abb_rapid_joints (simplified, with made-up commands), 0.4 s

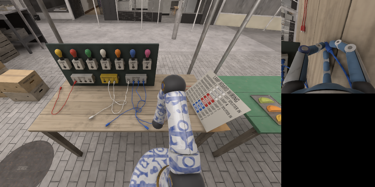R joints -3 54 5 130 -146 62 -1, 548 -53 13, 74 -38 -56, -50 26 -83, 19, tips 0 -18 147, 17 2 145, -18 2 145. Torso joints 569. Base. Head 0 46. Camera 19 151 775, 70 0 -72, 0 -100 0
MoveAbsJ [-2.6,54.0,5.4,130.3,-146.0,61.8,-1.3], v10, fine, tool0;
g_MoveTo 19.4;
Set_thumb [0.0,-17.5,146.8];
Set_index [17.5,2.1,145.5];
Set_middle [-17.7,2.4,145.3];
Set_torso [569.1];
Set_base [0.0,0.0,0.0];
Set_head [0.1,45.8];

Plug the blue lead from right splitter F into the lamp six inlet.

MoveAbsJ [-2.6,54.7,5.2,129.8,-146.1,61.9,-1.3], v10, fine, tool0;
g_MoveTo 0.0;
Set_thumb [0.0,-15.5,146.0];
Set_index [13.5,7.4,146.8];
Set_middle [-9.5,5.7,146.4];
Set_base [-0.1,0.0,0.0];
